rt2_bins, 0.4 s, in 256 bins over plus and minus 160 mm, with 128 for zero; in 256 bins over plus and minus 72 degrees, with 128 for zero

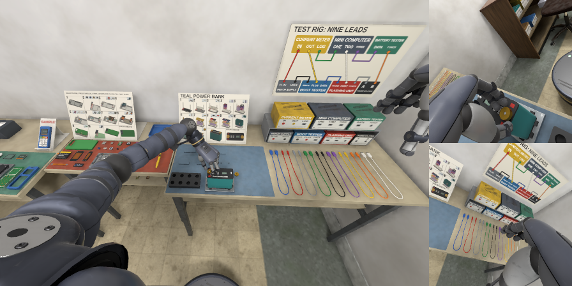R 444 -193 560, 0 0 -100, 100 0 0, 96, tips 15 -12 123, 21 106 124, 4 106 125, -13 107 122, -28 104 102. L 527 200 122, -3 -10 -99, 32 94 -10, 26, tips 16 -26 124, 24 -67 125, 6 -67 125, -10 -40 65, -22 -40 58. Base. Camera 126 28 741, 66 24 -71, 34 -94 0

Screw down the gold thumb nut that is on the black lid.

0 128 128 128 128 128 128 0 128 128 128 128 128 128 128 128 128 128 128 128 128 128 128 128 128 128 128 128 134 185 128 128 128 128 128 128 128 128 128 128 128 129 129 129 129 128 128 128
